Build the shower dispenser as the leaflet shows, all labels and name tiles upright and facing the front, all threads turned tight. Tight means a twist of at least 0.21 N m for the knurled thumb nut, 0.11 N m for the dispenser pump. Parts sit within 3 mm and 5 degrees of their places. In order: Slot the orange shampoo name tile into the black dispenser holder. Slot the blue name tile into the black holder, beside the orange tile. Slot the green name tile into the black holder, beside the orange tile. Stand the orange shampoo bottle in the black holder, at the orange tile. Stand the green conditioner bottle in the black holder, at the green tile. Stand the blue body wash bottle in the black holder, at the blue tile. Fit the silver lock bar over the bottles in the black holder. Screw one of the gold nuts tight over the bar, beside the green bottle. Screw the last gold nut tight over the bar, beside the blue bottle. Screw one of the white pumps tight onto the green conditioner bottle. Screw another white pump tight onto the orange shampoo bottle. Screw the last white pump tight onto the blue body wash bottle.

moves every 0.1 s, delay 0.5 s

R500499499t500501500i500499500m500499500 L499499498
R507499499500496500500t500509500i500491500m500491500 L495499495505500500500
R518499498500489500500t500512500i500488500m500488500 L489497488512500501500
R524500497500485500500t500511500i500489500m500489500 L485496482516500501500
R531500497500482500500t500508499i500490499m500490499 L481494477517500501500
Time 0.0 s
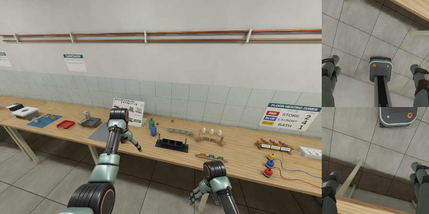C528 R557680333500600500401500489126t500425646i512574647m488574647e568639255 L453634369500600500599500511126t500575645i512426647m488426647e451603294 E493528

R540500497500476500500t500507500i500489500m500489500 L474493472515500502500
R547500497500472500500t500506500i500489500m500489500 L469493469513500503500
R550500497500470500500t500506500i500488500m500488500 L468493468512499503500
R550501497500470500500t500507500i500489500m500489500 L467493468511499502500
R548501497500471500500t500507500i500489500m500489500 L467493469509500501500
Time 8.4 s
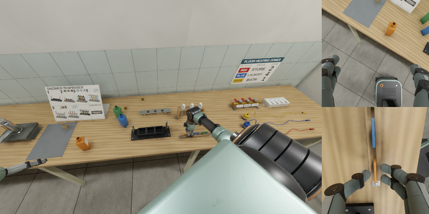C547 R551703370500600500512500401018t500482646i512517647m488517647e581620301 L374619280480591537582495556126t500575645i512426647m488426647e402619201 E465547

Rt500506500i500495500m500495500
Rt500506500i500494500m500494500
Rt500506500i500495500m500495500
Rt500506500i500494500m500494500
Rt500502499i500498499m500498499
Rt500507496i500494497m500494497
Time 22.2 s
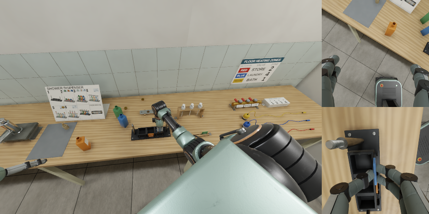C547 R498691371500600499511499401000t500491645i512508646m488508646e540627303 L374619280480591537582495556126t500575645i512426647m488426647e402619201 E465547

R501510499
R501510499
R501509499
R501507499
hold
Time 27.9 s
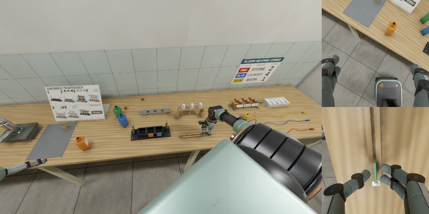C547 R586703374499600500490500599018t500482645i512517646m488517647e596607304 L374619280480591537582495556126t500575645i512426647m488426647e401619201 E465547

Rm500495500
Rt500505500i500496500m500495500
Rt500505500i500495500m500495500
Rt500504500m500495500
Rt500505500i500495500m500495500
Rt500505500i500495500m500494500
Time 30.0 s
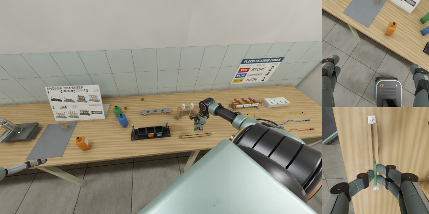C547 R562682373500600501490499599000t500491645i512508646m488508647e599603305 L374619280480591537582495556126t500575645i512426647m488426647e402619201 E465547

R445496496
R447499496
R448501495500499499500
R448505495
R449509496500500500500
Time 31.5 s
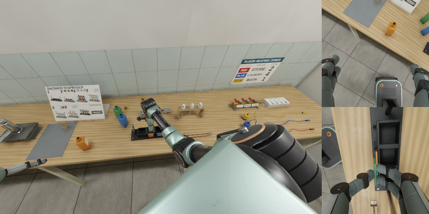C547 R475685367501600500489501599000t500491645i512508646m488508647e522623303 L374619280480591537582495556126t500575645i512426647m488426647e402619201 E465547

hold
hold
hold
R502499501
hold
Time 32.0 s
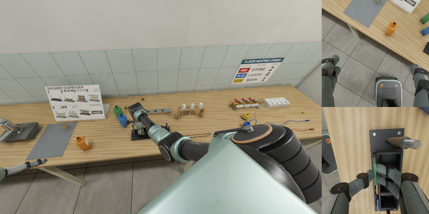C547 R465689367500600500489500599000t500491645i512508646m488508647e514619305 L374619280480591537582495556126t500575645i512426647m488426647e402619201 E465547

R502499500
Rt500514493i500488494m500487494
hold
hold
R501502499503499501500
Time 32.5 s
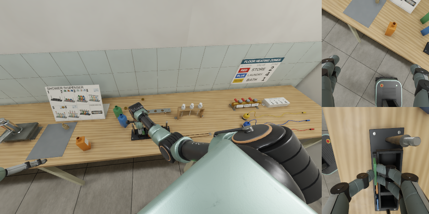C547 R465689367500600500489500599000t500491645i512508646m488508647e514619305 L374619280480591537582495556126t500575645i512426647m488426647e402619201 E465547

R501506498506498502500
R501507497504498502500
R501507498502499501500
R501509500
R500511500
R501511500
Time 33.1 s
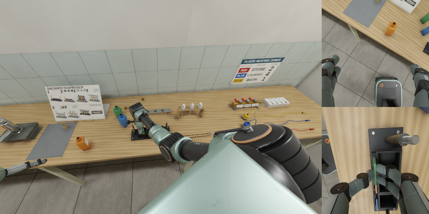C547 R465691367499600504488496599000t500491645i512508646m488508647e515621302 L374619280480591537582495556126t500575645i512426647m488426647e402619201 E465547

R501510499
R501509499
R501507499
R502504500
hold
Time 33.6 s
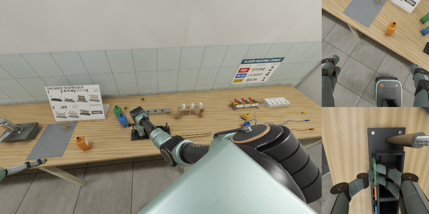C547 R465697367498600506487494599000t500491645i512508646m488508647e515620302 L374619280480591537582495556126t500575645i512426647m488426647e402619201 E465547

hold
R501499499t500512495i500491496m500490496
Rt500505498i500496498m500496498
Rt500499500i500501500m500501500
R501497499500499500500t500498500i500502500m500502500
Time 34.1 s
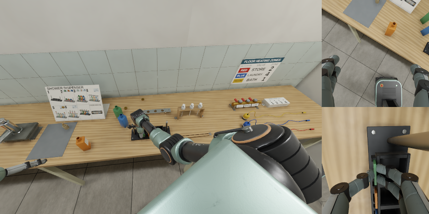C547 R465700367498600506487494599000t500491645i512508646m488507646e515620304 L374619280480591537582495556126t500575645i512426647m488426647e402619201 E465547

R501482499500496500500t500497500i500503500m500503500
R500465500500491500500t500496500i500504500m500504500
R498454499500483499500t500489500i500511500m500512500
R497448499500475498500t500481500i500518500m500519500
R497446499500471498500t500475500i500524500m500523500
R495449500500471498500t500480500i500521500m500521500
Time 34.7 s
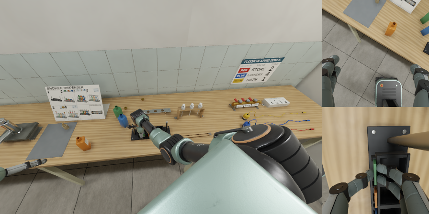C547 R465697367498600506484494599004t500488645i512510646m488510647e515620302 L374619280480591537582495556126t500575645i512426647m488426647e402619201 E465547

R487464500500475498500
R480479501501479499500
R486491500500487499500
Ri500501500
hold
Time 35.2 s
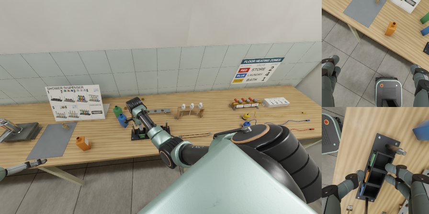C547 R463671367498600506443494582051t500464646i512533647m488532647e513620301 L374619280480591537582495556126t500575645i512426647m488426647e402619201 E465547

R502499499
hold
hold
R500500499
hold
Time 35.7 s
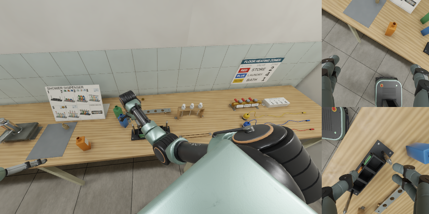C547 R457665367498600505428495569063t500459646i512539646m488539647e508617302 L374619280480591537582495556126t500575645i512426647m488426647e402619201 E465547

hold
hold
B500500501
B503499507
B509497520
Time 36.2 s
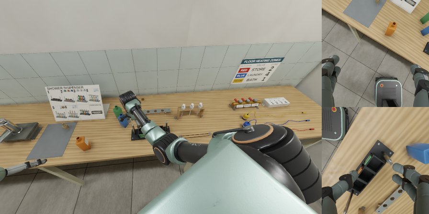C547 R457665367498600505428495569063t500459646i512539646m488539647e508617302 L374619280480591537582495556126t500575645i512426647m488426647e402619201 E465547

B517496535
B524494548
R498501502500500500500 B528493557
R499500501 B532493566
B534493571
B535493573
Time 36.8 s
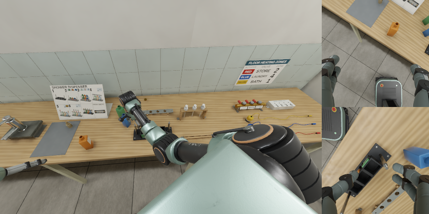C547 R456665368498600506428495569063t500459646i512539646m488539647e507617304 L374619280480591538583495556126t500575645i512426647m488426647e401619203 E465547

B533493571
B531493566
B529493561
B523494549
B517496537
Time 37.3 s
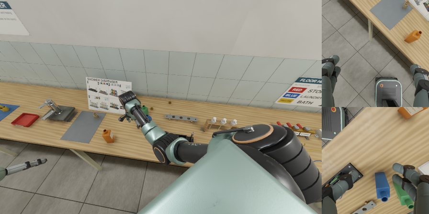C547 R457665367498600506428495569063t500459646i512539646m488539647e508617302 L374619280480591537582495556126t500575645i512426647m488426647e402619201 E465547

B511498523
B505499510
hold
hold
hold
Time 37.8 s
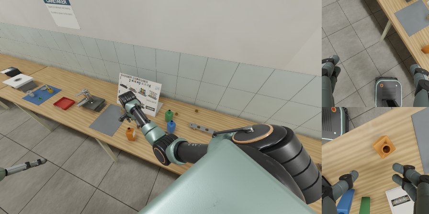C547 R457666366498600505428495569063t500459646i512539646m488539647e509617301 L375619279481591537583495556126t500575645i512426647m488426647e402619200 E465547

hold
hold
hold
hold
hold
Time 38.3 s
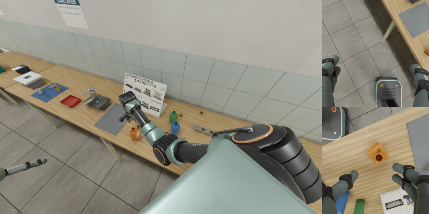C547 R457665367498600506428495569063t500459646i512539646m488539647e508617302 L374619280480591537583495556126t500575645i512426647m488426647e401619201 E465547

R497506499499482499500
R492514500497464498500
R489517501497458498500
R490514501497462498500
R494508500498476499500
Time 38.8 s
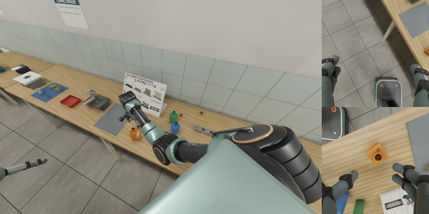C547 R457666367498600506426495567063t500459646i512539646m488539647e508617302 L374619280480591537582495556126t500575645i512426647m488426647e402619201 E465547

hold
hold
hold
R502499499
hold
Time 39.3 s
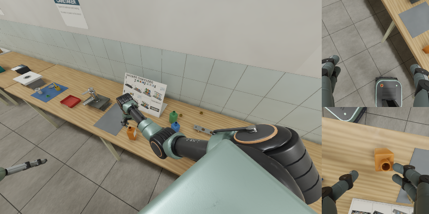C547 R452673367500600500401500514063t500459646i512539646m488539647e505612307 L374619280480591537582495556126t500575645i512426647m488426647e402619201 E465547

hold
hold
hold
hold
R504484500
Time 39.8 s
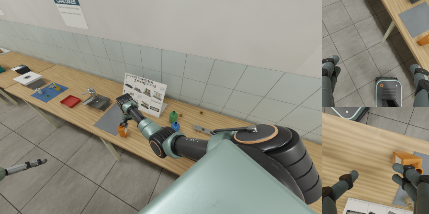C547 R452673367500600500401500513063t500459646i512539646m488539647e505612307 L374619280480591537582495556126t500575645i512426647m488426647e402619201 E465547

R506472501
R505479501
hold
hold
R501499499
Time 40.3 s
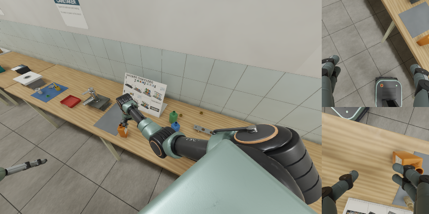C547 R453668367500600500401500513063t500459646i512539646m488539647e505612307 L374619280480591537582495556126t500575645i512426647m488426647e402619201 E465547

hold
B501501500
B507506500
B517517501
B528527501
R494501501 B535533501
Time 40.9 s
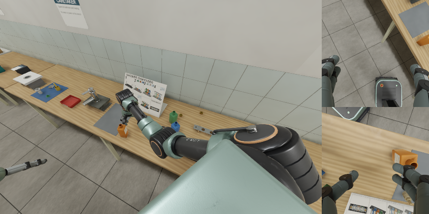C547 R453665367500600500401500513063t500459646i512539646m488539647e505612307 L374619280480591537582495556126t500575645i512426647m488426647e402619201 E465547

B535533501
B530529501
B520519501
hold
hold
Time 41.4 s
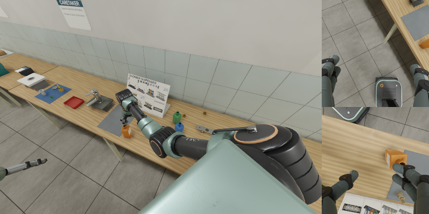C547 R452665368499600500401499513063t500459646i512539646m488539647e503612308 L373618280480591537582495556126t500575645i512426647m488426647e400619202 E465547

hold
hold
hold
hold
hold
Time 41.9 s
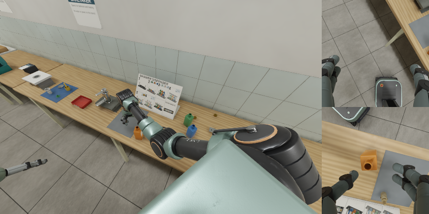C547 R455665367500600500401500513063t500459646i512539646m488539647e508613306 L376619279481591537583494556126t500575645i512426647m488426647e404619201 E465547

hold
hold
hold
R505507501
R506515503500501500500
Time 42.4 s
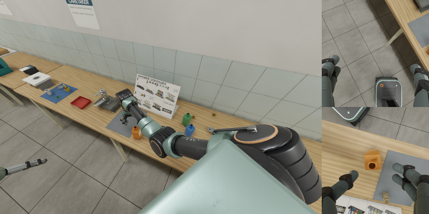C547 R454666368500600500401500513063t500459646i512539646m488539647e506612307 L375619280481591537582494556126t500575645i512426647m488426647e403619201 E465547

R507517503
R508515502
R506508501
hold
hold
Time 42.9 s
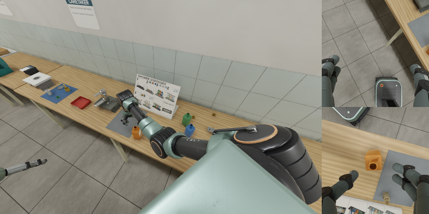C547 R455669368500600500401500514063t500459646i512539646m488539647e506613307 L374619280480591537582495556126t500575645i512426647m488426647e402619201 E465547

hold
hold
hold
hold
R501498500
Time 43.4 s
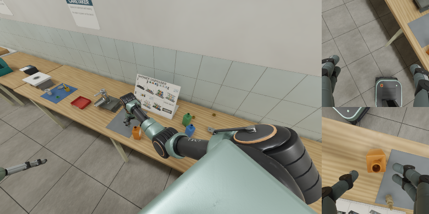C547 R456673369500600500401500514063t500459646i512539646m488539647e507614307 L374619280480591537582495556126t500575645i512426647m488426647e402619201 E465547

hold
R501499499
hold
hold
R501509500
R501519499
